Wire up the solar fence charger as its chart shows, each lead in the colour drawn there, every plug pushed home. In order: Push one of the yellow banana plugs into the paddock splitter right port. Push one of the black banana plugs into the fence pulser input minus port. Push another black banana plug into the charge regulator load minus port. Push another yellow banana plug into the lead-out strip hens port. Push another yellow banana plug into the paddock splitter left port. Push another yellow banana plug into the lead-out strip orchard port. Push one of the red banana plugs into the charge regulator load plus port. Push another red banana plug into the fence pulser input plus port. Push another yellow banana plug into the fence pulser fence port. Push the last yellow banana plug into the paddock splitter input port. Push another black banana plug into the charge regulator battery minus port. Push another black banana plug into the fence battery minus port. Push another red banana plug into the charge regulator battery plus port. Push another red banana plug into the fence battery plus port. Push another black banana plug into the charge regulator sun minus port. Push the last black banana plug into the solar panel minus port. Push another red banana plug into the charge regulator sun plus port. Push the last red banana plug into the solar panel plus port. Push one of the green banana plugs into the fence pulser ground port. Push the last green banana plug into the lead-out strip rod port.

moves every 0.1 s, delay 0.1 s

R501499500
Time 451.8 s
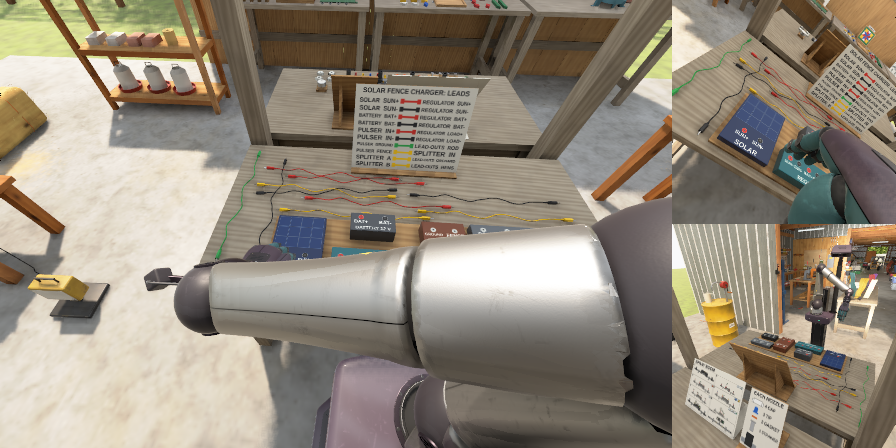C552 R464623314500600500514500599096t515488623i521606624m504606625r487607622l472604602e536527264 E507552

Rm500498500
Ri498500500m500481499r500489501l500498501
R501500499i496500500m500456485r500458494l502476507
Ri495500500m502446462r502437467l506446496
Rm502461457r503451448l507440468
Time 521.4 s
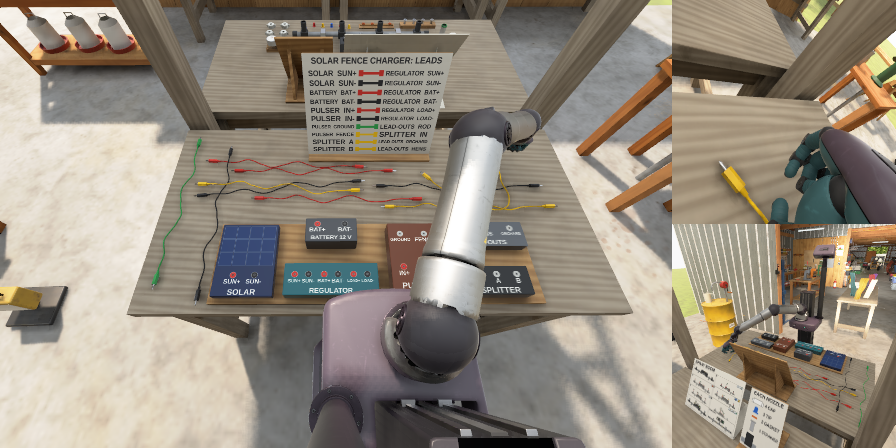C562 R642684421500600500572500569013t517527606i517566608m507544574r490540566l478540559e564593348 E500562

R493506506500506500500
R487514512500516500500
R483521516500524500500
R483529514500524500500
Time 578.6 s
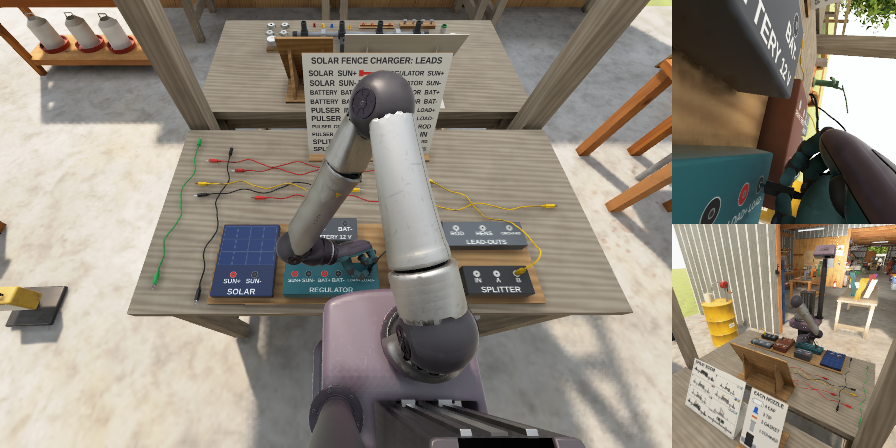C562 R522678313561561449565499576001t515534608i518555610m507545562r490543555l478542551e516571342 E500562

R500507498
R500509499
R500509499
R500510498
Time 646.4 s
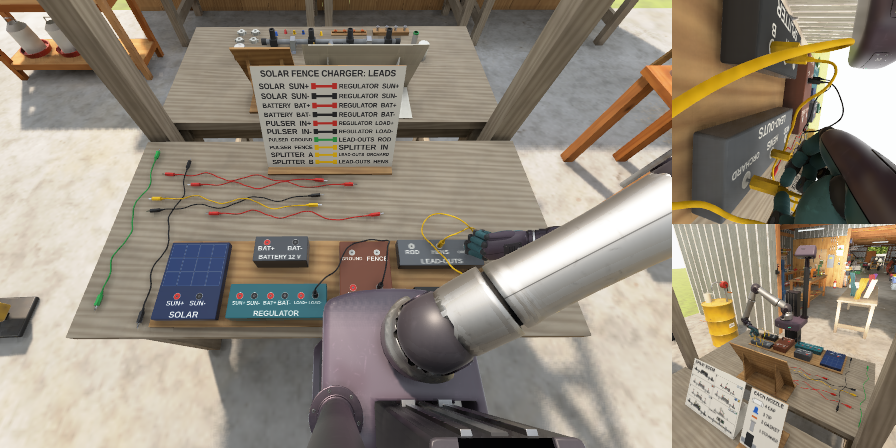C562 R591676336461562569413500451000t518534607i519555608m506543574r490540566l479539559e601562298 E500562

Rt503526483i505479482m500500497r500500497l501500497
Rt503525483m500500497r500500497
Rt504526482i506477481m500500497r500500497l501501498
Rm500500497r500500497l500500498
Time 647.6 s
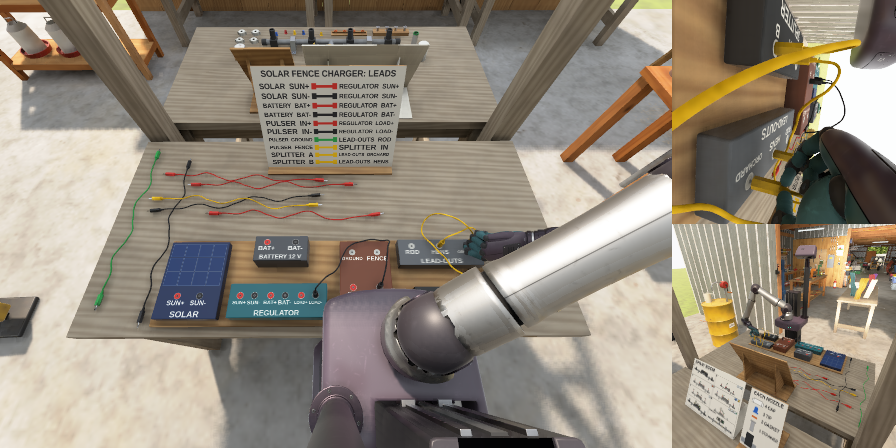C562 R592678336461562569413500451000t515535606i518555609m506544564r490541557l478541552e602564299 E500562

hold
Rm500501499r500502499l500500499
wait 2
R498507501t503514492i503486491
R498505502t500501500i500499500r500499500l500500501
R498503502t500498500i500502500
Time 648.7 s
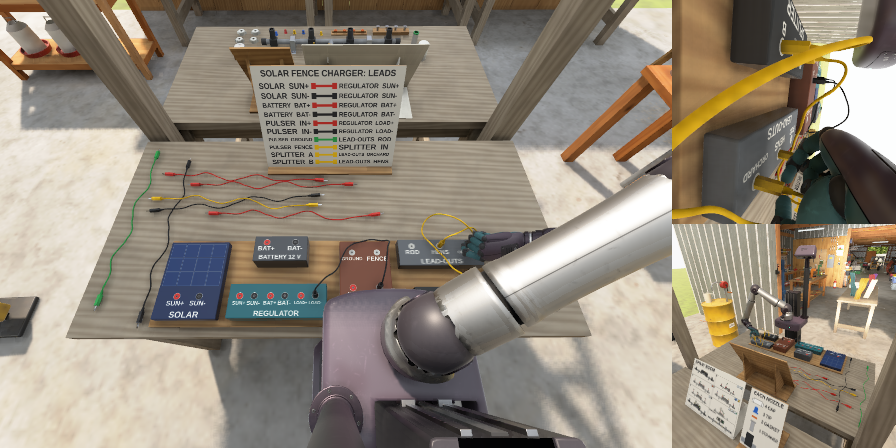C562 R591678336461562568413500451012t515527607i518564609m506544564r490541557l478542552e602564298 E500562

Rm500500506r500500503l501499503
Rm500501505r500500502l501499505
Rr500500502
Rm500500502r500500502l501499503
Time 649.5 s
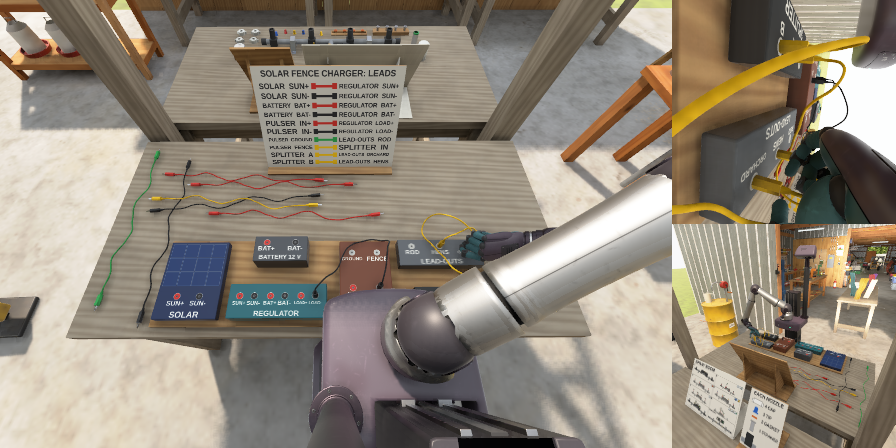C562 R592677335461562569413500451015t517526607i517568608m506544574r490541565l479539559e602563298 E500562

R505483489r500499501
R504477490
R503473492
R502473494
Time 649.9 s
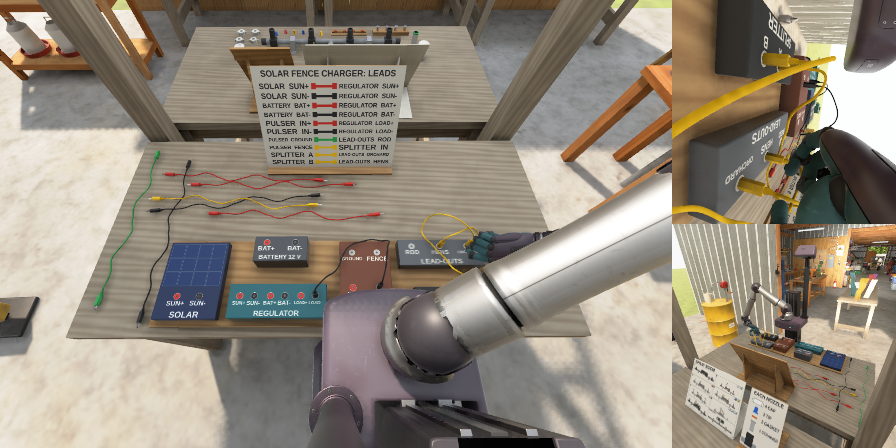C562 R594670332461562569413500451015t517526607i517568608m506543574r490540566l479539560e599558295 E500562

R501477496
R500485497
R500492499
hold
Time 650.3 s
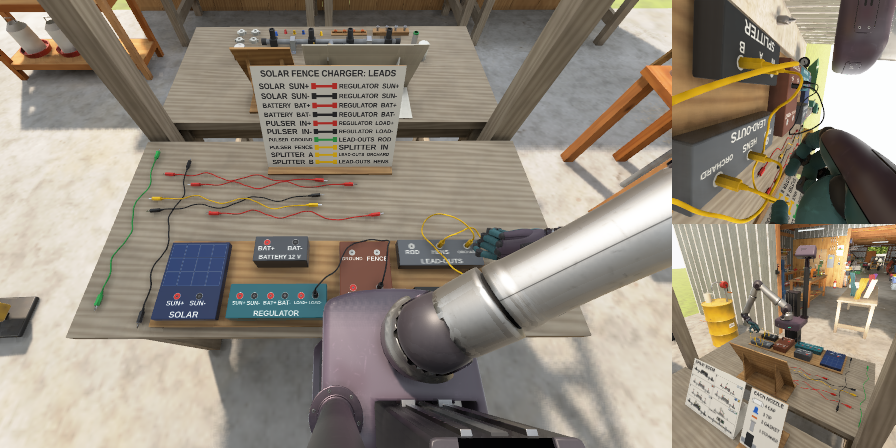C562 R594664331461562569413500451015t517526607i517568608m506543574r490540566l479539560e596554294 E500562

hold
hold
hold
B498503500
B491511500
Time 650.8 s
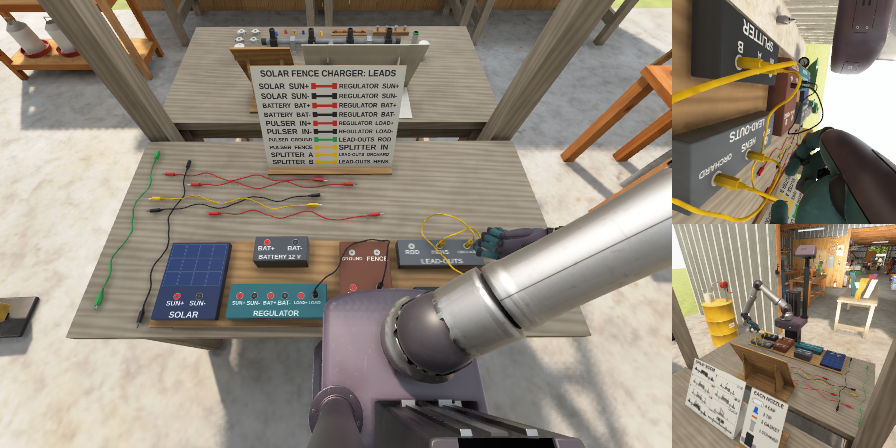C562 R594664331461562569413500451015t517526607i517568608m506543574r490540566l479539560e596554294 E500562

R498499498 B482522500
B474533500
B467541499
B464545499
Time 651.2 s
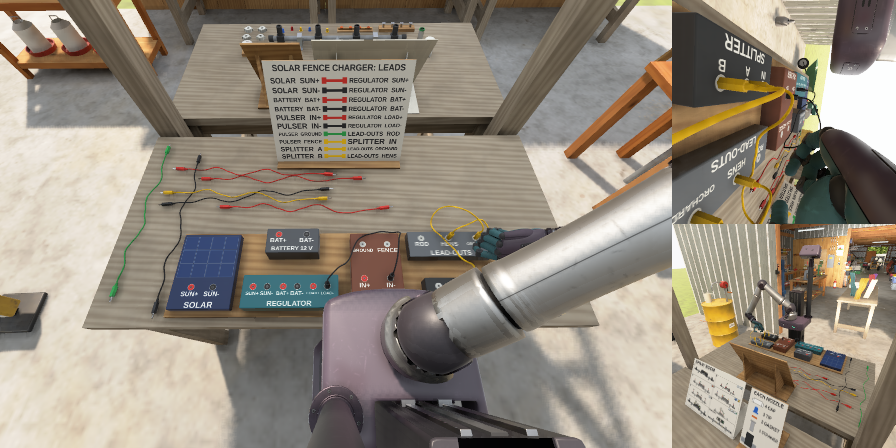C562 R593664331461562569413500451015t517526607i517568608m506543574r490540566l479539560e595554293 E500562

B463546500
B466543500
B471537500
B478528499
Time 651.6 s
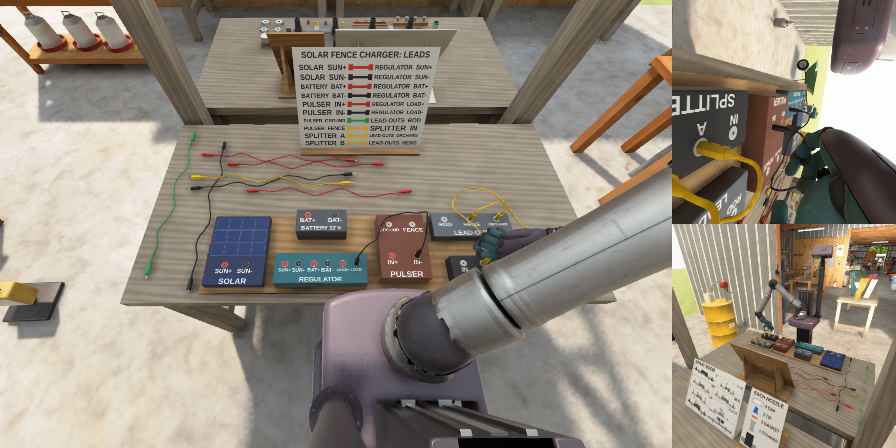C562 R594664332461562569413500451015t517526607i517569608m506543574r490540566l479539560e597554295 E500562

B486517500
hold
hold
hold
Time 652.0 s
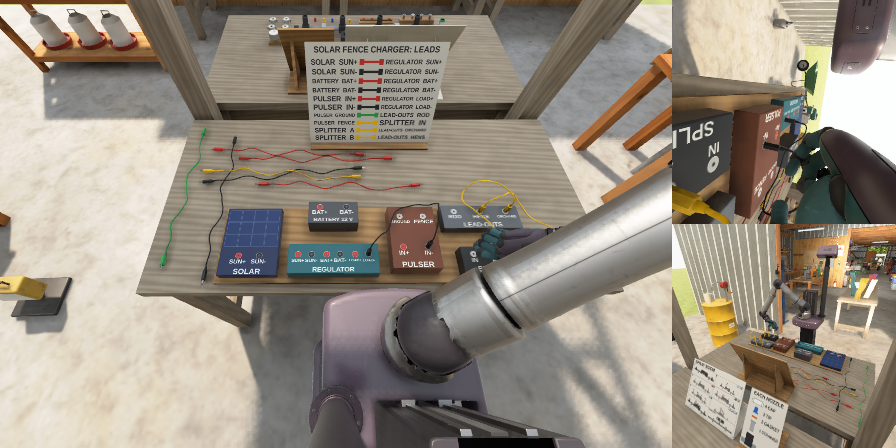C562 R594664331461562569413500451015t517526607i517569608m506543574r490540566l479539560e596554294 E500562

hold
hold
R498490499499498499500
R498480503498495498500
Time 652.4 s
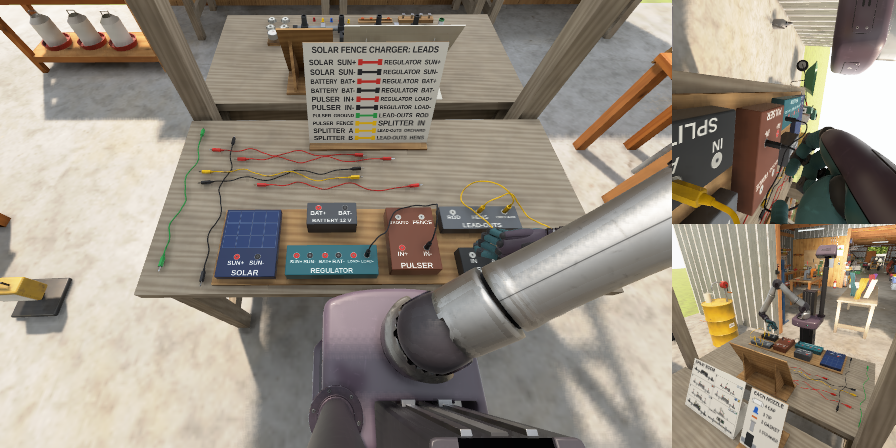C562 R594664331461562568413500450015t517526607i517569608m506543574r490540566l479539560e596554294 E500562

R490469517495489496500
R480464534492482494500
R470468552489475491500
R464477562488469488500
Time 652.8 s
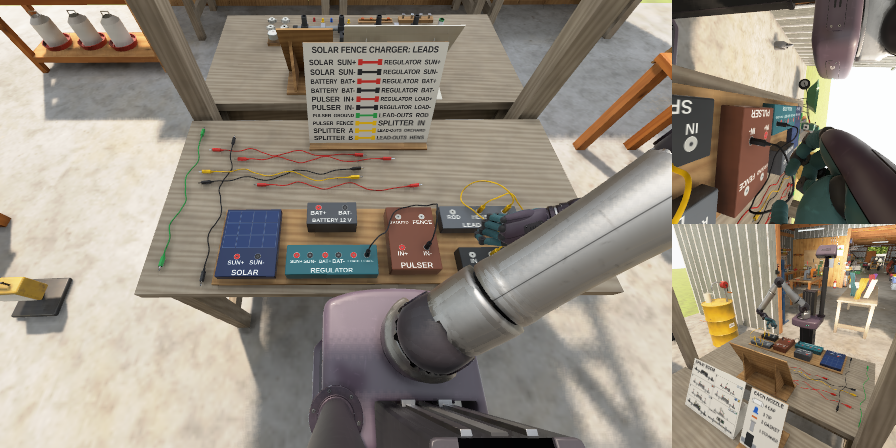C562 R589653340454570555423500436015t517526607i517569608m506543574r490540566l479539560e586548300 E500562

R462486564487465485500
R463492561488463483500
R465496556490462481500e466516549
R467499552492462480500
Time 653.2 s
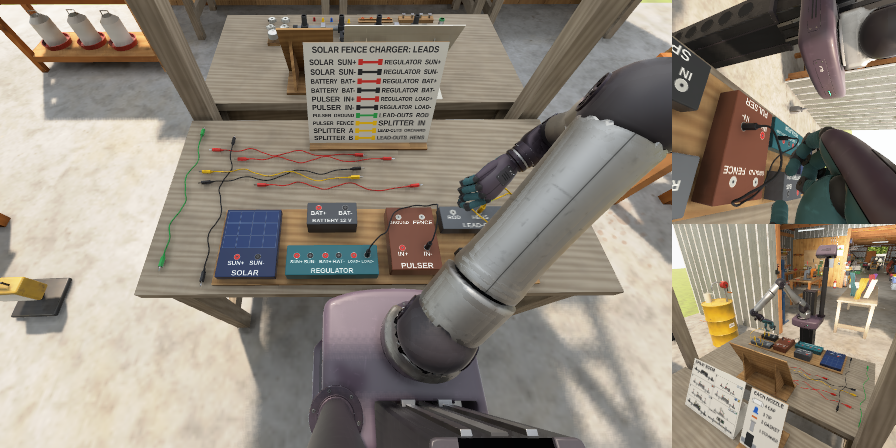C562 R577650360451584523457500410015t517526607i517569608m506543574r490540566l479539560e574551317 E500562

R468503550495462479500
R468507549497462478500
R467515549500462478500
R467524548502462478500
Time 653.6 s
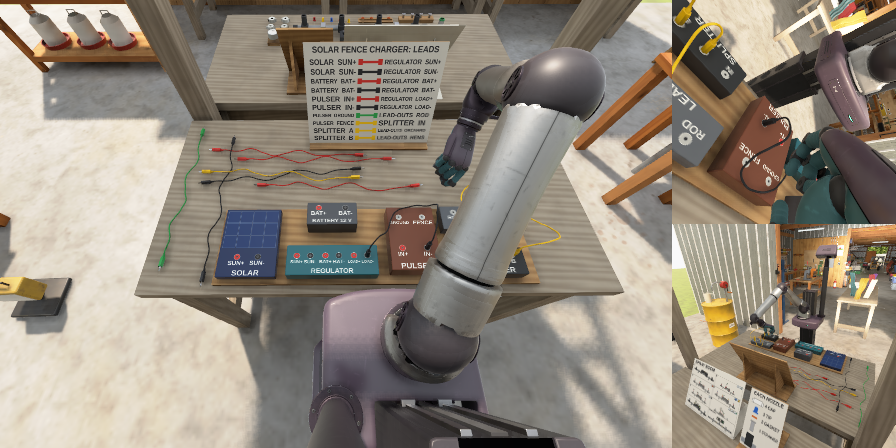C562 R567653376469595499502500400015t517526607i517569608m506543574r490540566l479539560e560558332 E500562

R470540542504464480500
R474554534506466481500e457533530
R483562522506471485500e466531524
R491561511506477489500e475527518
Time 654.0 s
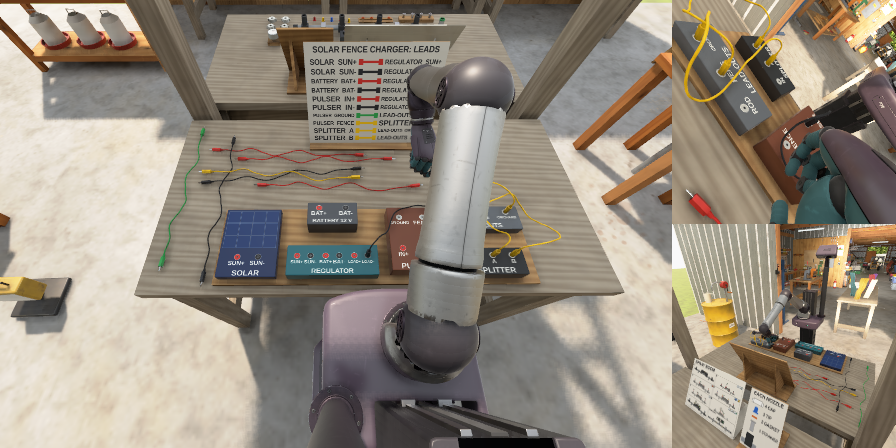C562 R559669389492600496541499409015t517526607i517569608m506543574r490540566l479539560e545568342 E500562

R497549502505485493500e483519512
R500535499504491495500e490514508
R501518498502495497500
R501508498501498499500
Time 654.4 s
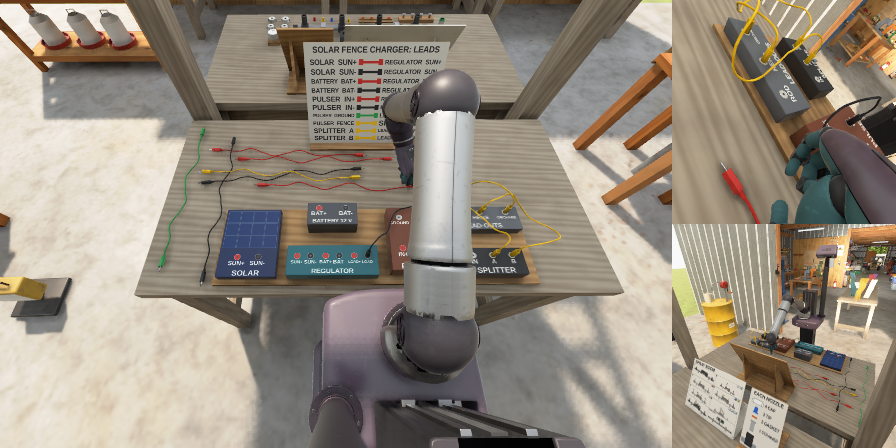C562 R558683390500600500554500416015t517526607i517569608m506543574r490540566l479539560e541574346 E500562

hold
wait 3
R501500499
R502500499
hold
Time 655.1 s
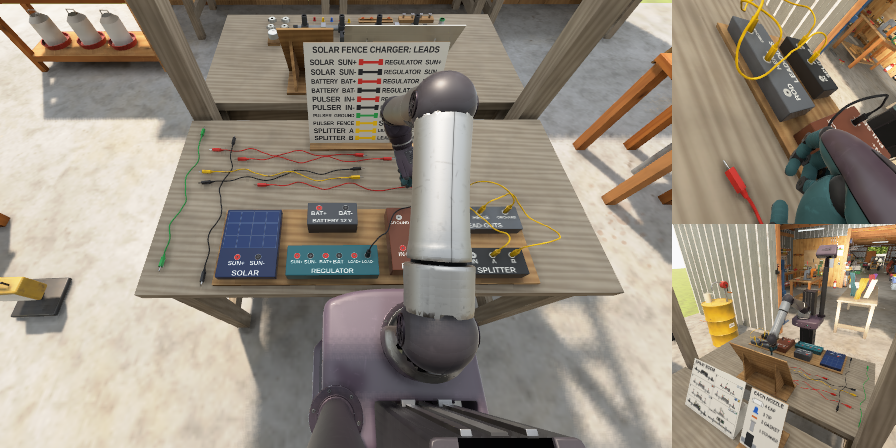C562 R558684390500600500554500416015t517526607i517569608m506543574r490540566l479539560e541574346 E500562

R502499499
hold
hold
R504503501500501500500t500502499i500498499
R508507504500504500500t501505498i501495498m500500498r500501498l500500498
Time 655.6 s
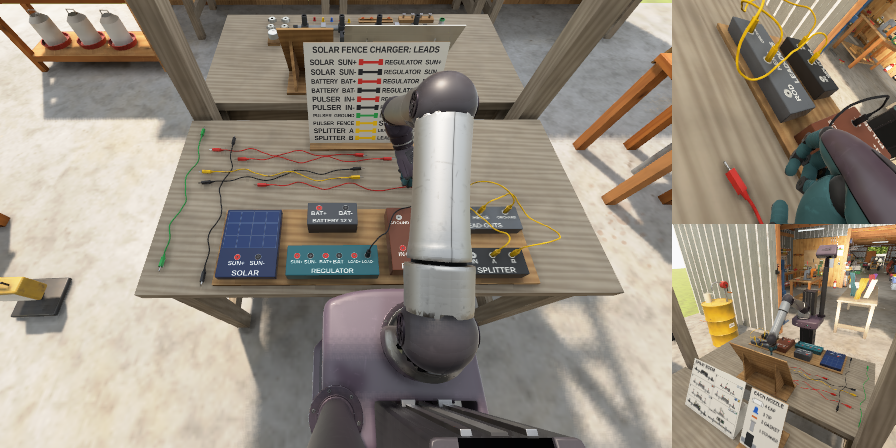C562 R559684390500600500554500416015t517526607i517568608m506543574r490540566l479539560e541574346 E500562

R515516508500511500500t500502499i500498499m500500501r500501500l500500499
R518524511500517500500t500504499i500496499m500500498r500500498l500500498
R516530509500516500500t500498501i500501501m500500501r500500501l500500501
R511532506500511500500
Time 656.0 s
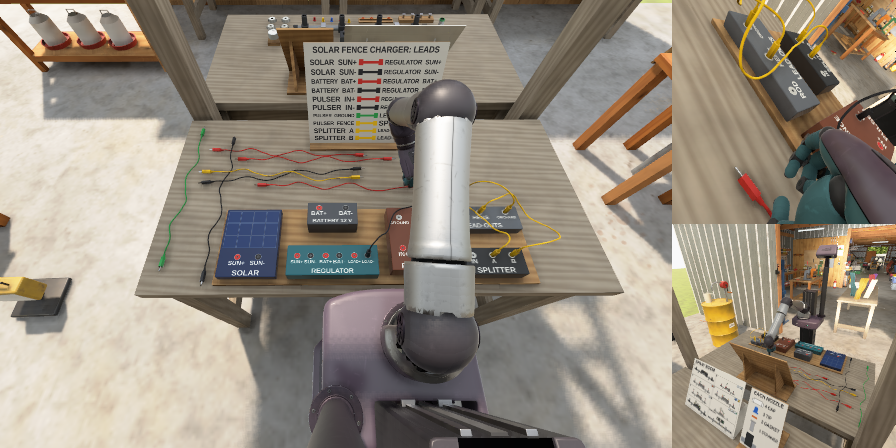C562 R564689393500600500542500409009t517530605i518564607m506543573r490540565l478539558e545584350 E500562

R506526502
R502518500501502500500
hold
hold
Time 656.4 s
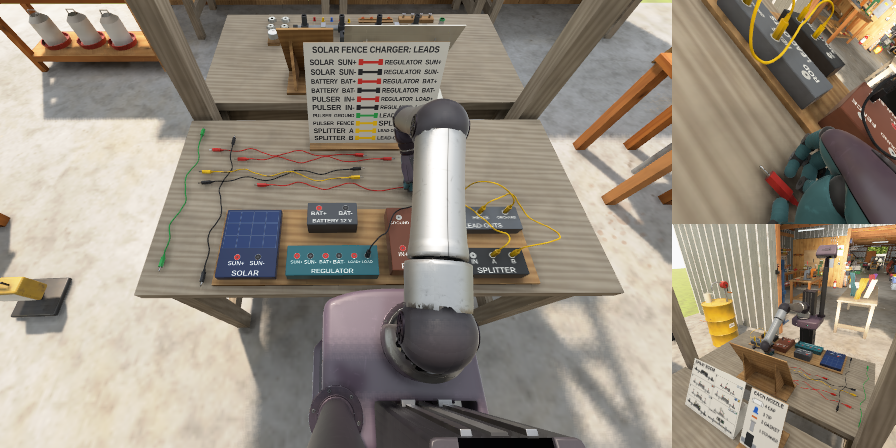C562 R566698394500600500536500407013t517527606i518566608m506543574r490541566l478539559e546591351 E500562

hold
R501501499
R501502499i499501500
R501503499
R500505499i499501501
R500499499
R501499499t500500501i499501502
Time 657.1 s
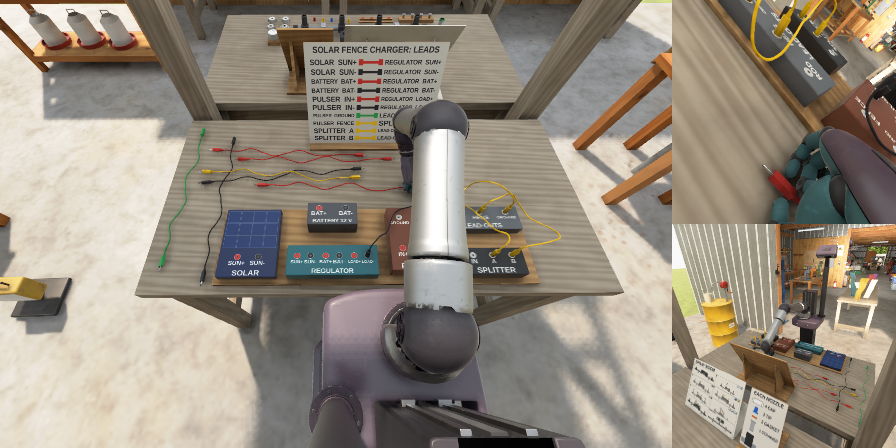C562 R566698395500600500536500407013t517527606i517566607m506543574r490541566l478539559e546591352 E500562

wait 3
Ri499502501
Rt500504500i500497501
Rt500505500i500495501
hold
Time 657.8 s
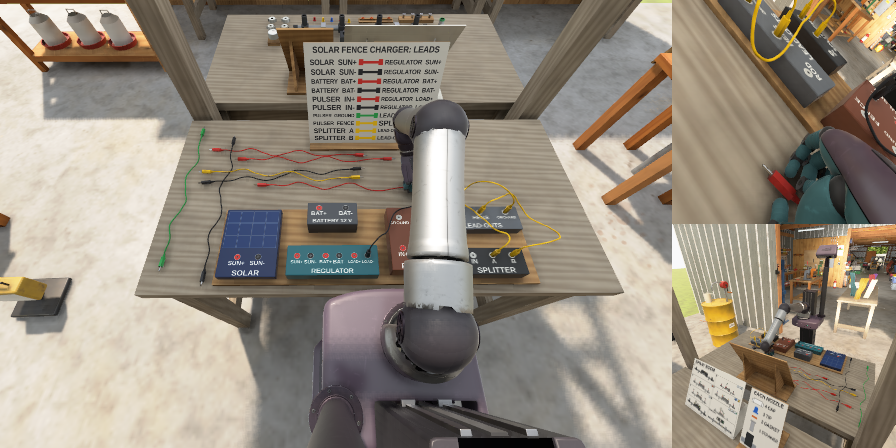C562 R566698395500600500536500407010t517529607i517565608m506543574r490541566l478539559e546591351 E500562

Ri501495500
R500501500t500502500i500495500
Ri500495500
Rt500500499i500498499
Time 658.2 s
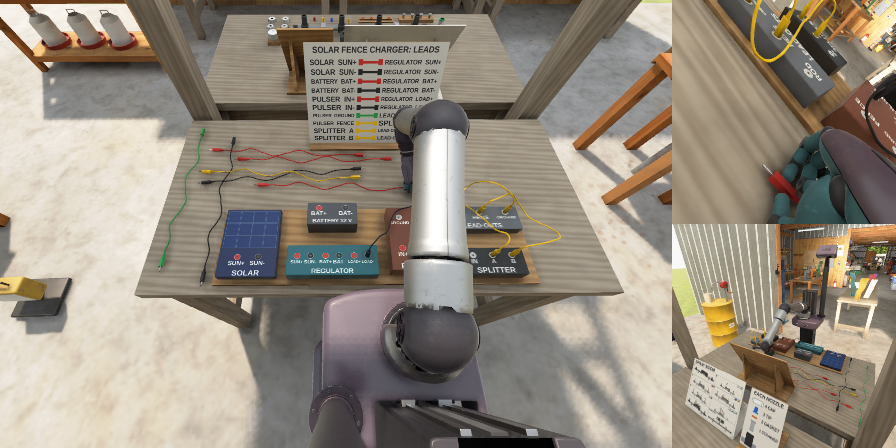C562 R566698395500600500536500407004t517533607i518559608m506543574r490541566l478539559e546591351 E500562

Rt501510494i502490494m500500498r500500498l501500498
Rt503520488i504482488m500500497r500500497
Rt504523486i505480486m500500497l501500497
Ri504482488m500500497r500500497
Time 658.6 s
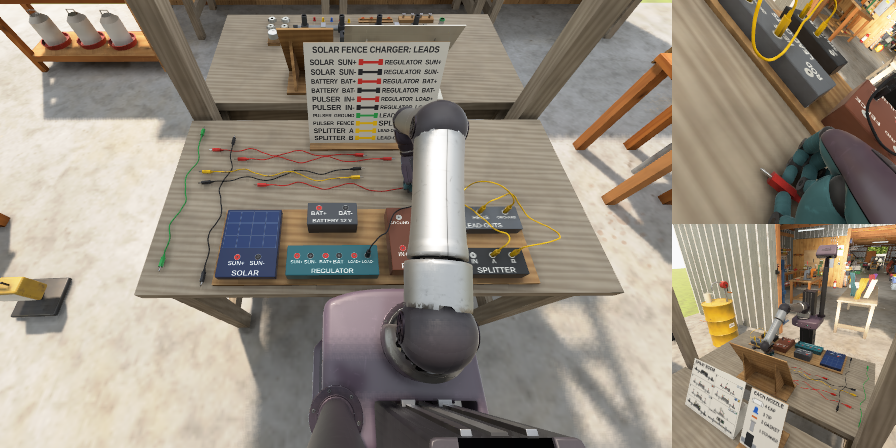C562 R566698395500600500536500407000t517534605i519556606m506543571r490541564l479539558e546591351 E500562

R501494499t504523486i505480487m500500497r500500497l501500498
R501488499m500500497l500500498
R500478499i505479486m500500497r500500497l500500498
R500471499
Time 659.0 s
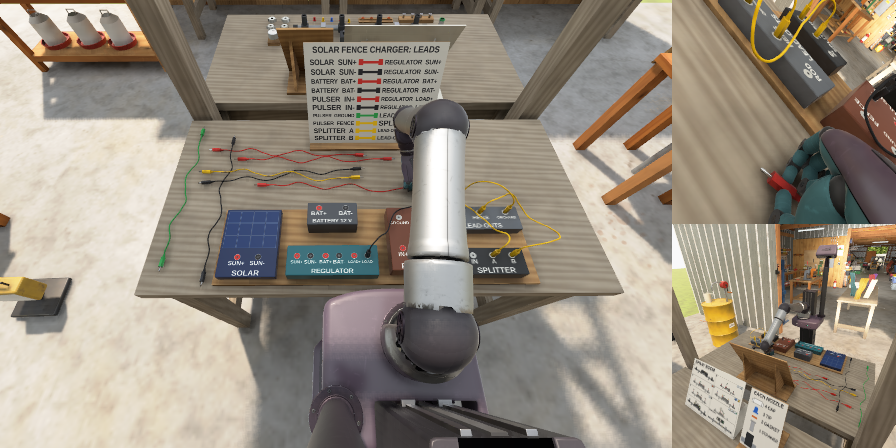C562 R566696395500600500536500407000t518536605i519557607m507543568r491540561l479539555e546589351 E500562

R500470499i505479485m500500497r499500497l500501498
R500474498
R500483499
Rm500501498r500501499l500501499
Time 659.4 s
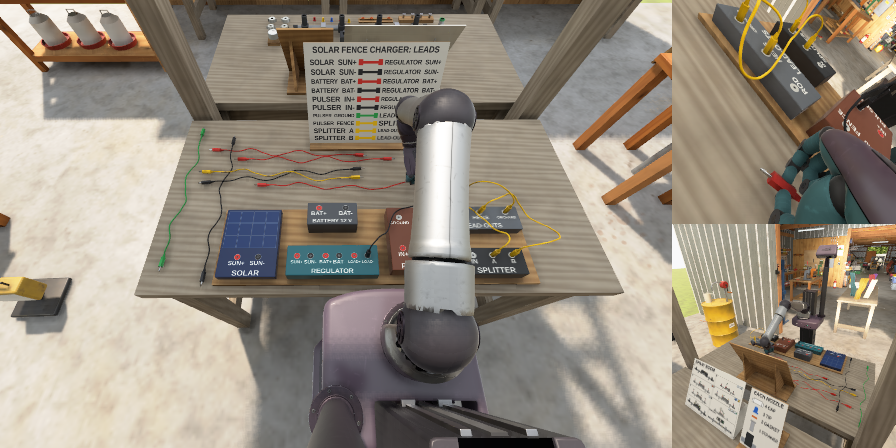C562 R566687395500600500536500407000t518536606i519556607m507543564r490540558l479540553e545582349 E500562

hold
hold
Rm500501500r500501499l500501499
hold
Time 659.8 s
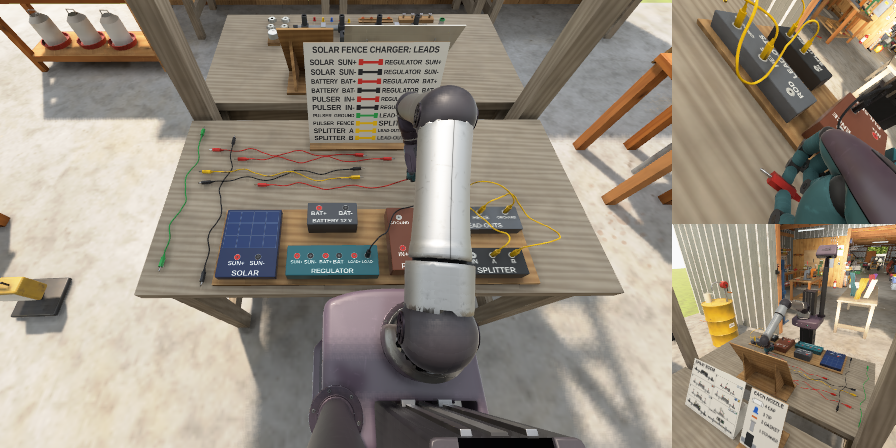C562 R566686395500600500536500407000t518535606i519556607m507544563r490541557l478541552e545582349 E500562

hold
R500499498r500501499
hold
hold
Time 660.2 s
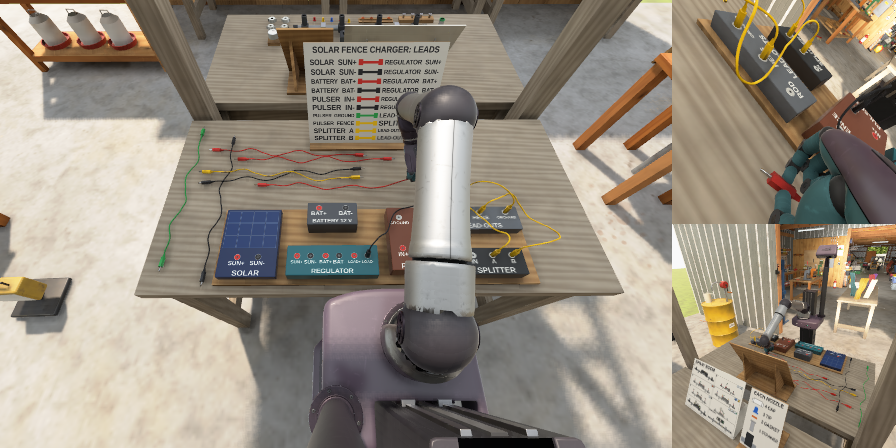C562 R566686395500600500536500407000t518535606i519556607m507545563r490542556l478542551e545582349 E500562

hold
R500500499
R499497498499499501500
R497490495498496501500
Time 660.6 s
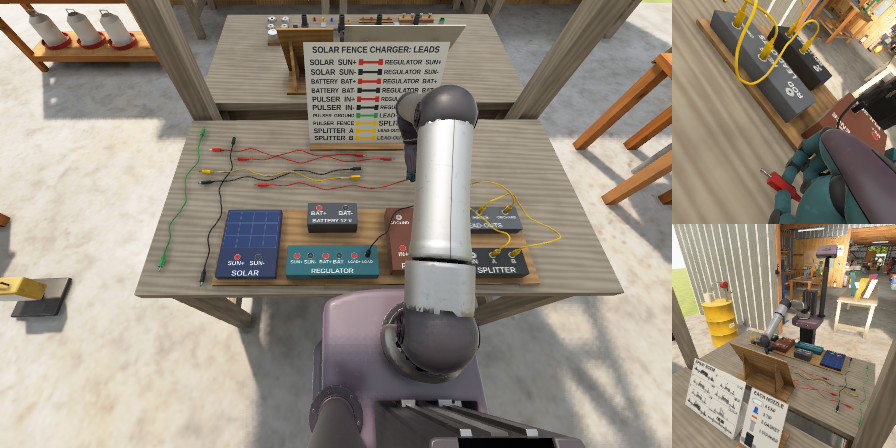C562 R565686394500600500536500407000t518535606i519556607m507545563r490543556l478542551e545582349 E500562

R493477489495490502500
R488461481490481502500
R483449475485473503500e485464484
R480446472481467502500e481463482
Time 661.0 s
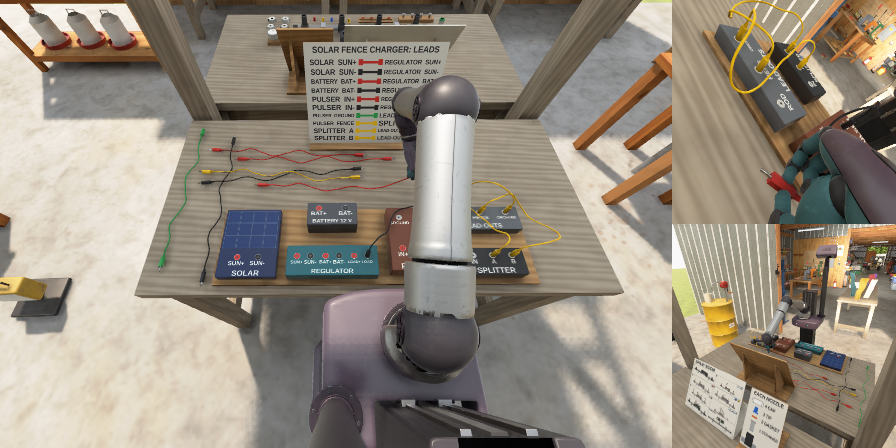C562 R562675389498599490553492416000t518535606i519556606m507545563r490543556l478542551e541573345 E500562

R479450471480464501500
R478458471479462499500
R478465471480461497500
R478471470480461496500
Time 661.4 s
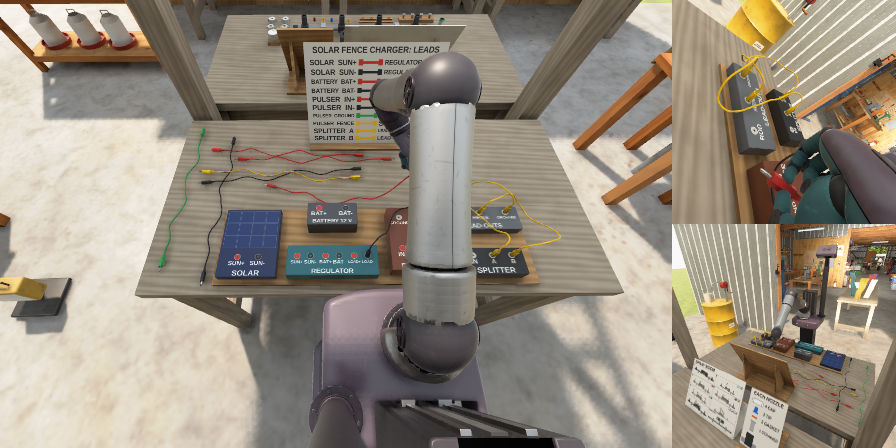C562 R555660379508594468583476450000t518535606i519556606m507545563r490543556l478542551e533561338 E500562

R477476469481461496500e477474477
R477481468482460497500
R476486467483460497500t504523484i505480487
R476491465484460498500
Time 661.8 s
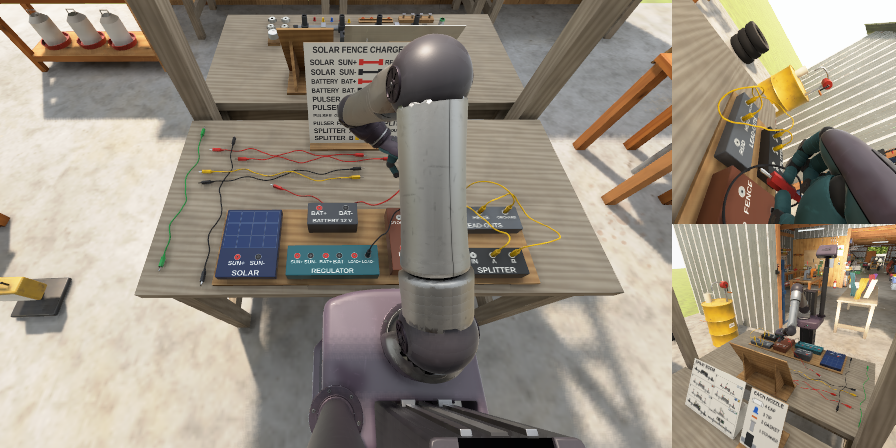C562 R547652368529586457595467499000t518535606i519556606m507545563r490543556l478542551e525552330 E500562

R475495464484460499500
R475498463483460499500
R475501462482460499500e491482476
R474503460481461499500
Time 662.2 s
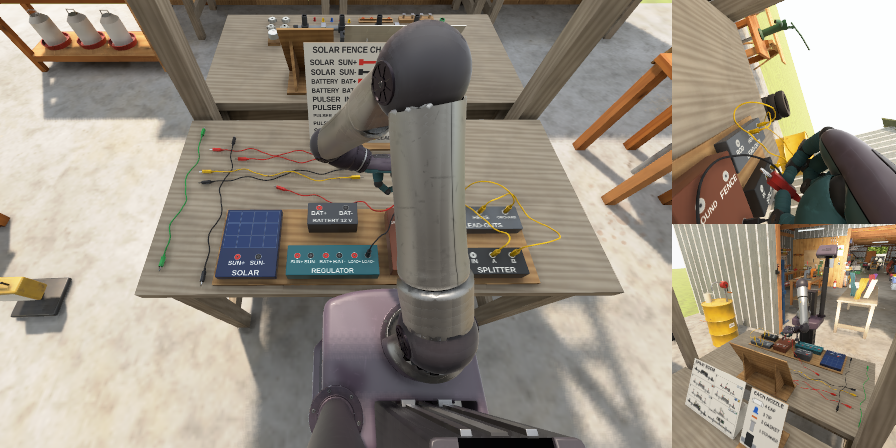C562 R539651356550577460582471549000t518535606i519556607m507545563r490543556l478542551e520544321 E500562

R473506458480461499500
R470509454479462498500
R468514450479462497500
R465523446480464495500
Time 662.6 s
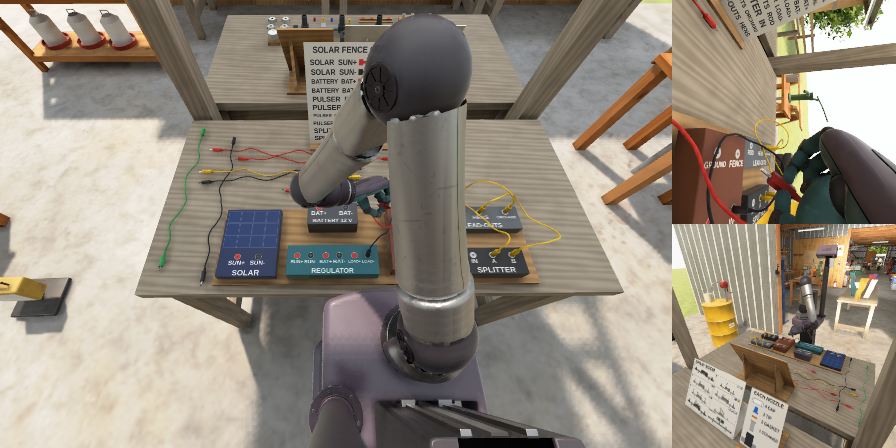C562 R530653342568567470551486585000t518535606i519556607m507545563r490543556l478542551e516541314 E500562

R467531447482467494500
R473538456487475495500e458530516
R482539469491484497500
R491533483495492499500
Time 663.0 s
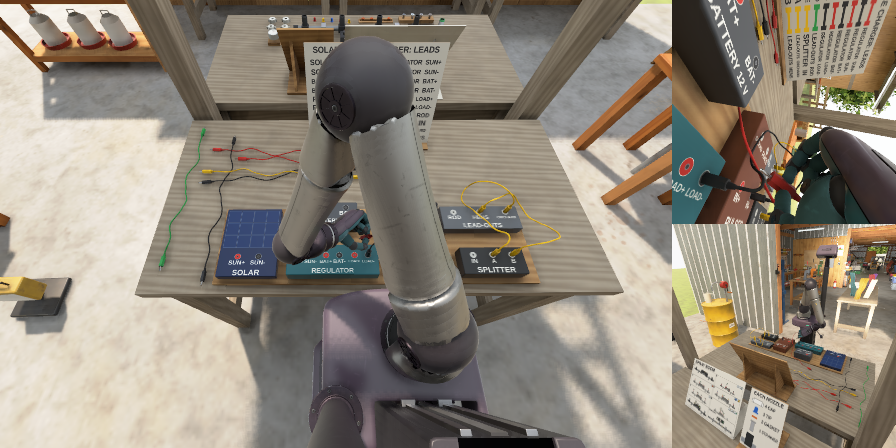C562 R520665328580558484520500598000t518535606i519556607m507545563r490543556l478542551e503549318 E500562

R497523493498497500500
R500513497
hold
R501501499
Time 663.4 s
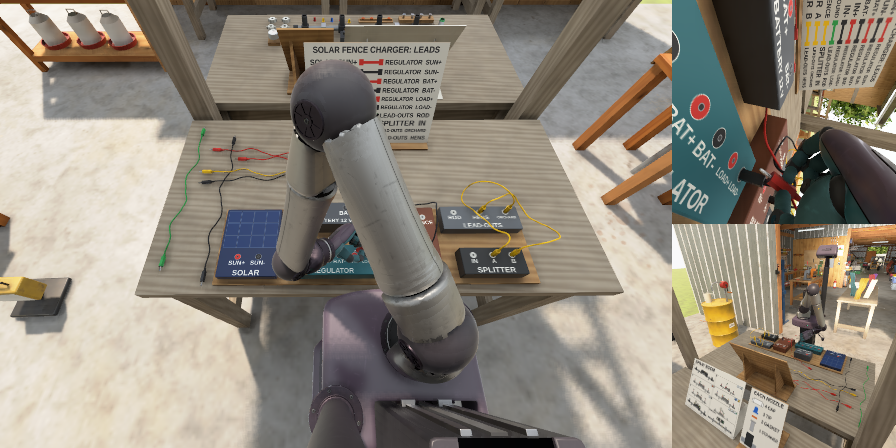C562 R519671326581557485517502599000t518536606i519556607m507545563r490543556l478542551e498555321 E500562

hold
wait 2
R504505501499499500500
R506512502497498500500
R507516502
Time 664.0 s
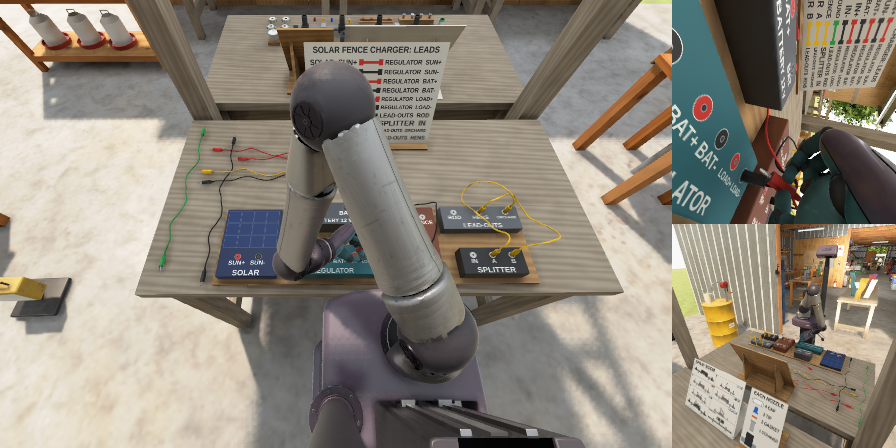C562 R520672326581557485516503599000t518536606i519556607m507545563r490543556l478542551e498556322 E500562

R505517501
R504514500
R502510500
R501507499500499501500
